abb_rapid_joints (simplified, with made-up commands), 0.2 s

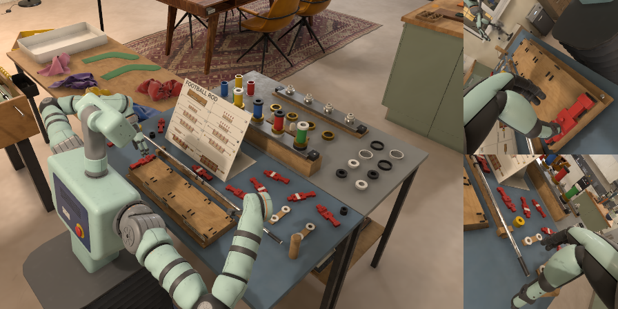R joints -18 83 51 123 125 -89 28, 378 -399 157, 0 0 -100, 91 42 0, 81, tips 13 -10 103, 18 89 104, 3 90 105. L joints 24 93 -4 133 143 -78 -25, 337 241 97, 4 1 -100, 2 100 1, 43, tips 13 -11 105, 18 -67 106, 3 -67 106. Torso joints 192. Base. Camera -235 -907 1089, 53 56 -64, 73 -69 0
T_ROB_R: MoveAbsJ [-17.5,83.2,51.2,123.3,125.1,-89.3,27.7], v10, fine, tool0;
T_ROB_R: g_MoveTo 80.6;
T_ROB_R: Set_thumb [12.7,-10.4,103.3];
T_ROB_R: Set_index [17.8,89.0,104.3];
T_ROB_R: Set_middle [3.4,89.7,105.3];
T_ROB_L: MoveAbsJ [24.0,92.8,-3.9,132.8,143.5,-77.7,-24.9], v10, fine, tool0;
T_ROB_L: g_MoveTo 43.0;
T_ROB_L: Set_thumb [13.0,-11.4,104.8];
T_ROB_L: Set_index [17.8,-67.0,105.7];
T_ROB_L: Set_middle [3.2,-67.0,105.7];
Set_torso [192.4];
Set_base [0.0,0.0,0.0];

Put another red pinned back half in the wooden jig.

T_ROB_R: Set_thumb [12.6,-10.3,103.3];
T_ROB_R: Set_middle [3.4,89.6,105.3];
T_ROB_L: MoveAbsJ [25.6,94.3,-2.9,132.1,146.9,-78.9,-24.4], v100, fine, tool0;
T_ROB_L: g_MoveTo 42.6;
T_ROB_L: Set_thumb [13.0,-10.9,104.8];
T_ROB_L: Set_index [17.9,-67.1,105.8];
T_ROB_L: Set_middle [3.3,-67.6,105.7];
Set_base [0.0,-0.1,0.0];
